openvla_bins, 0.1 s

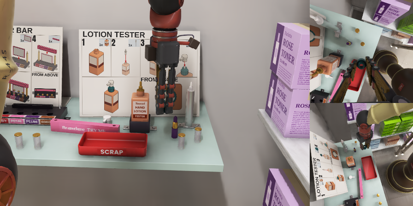R 19 3 892, -3 92 39, 31 38 -87, 30. Camera 487, 2 -92 -38

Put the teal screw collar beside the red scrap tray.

129 145 132 128 138 133 0
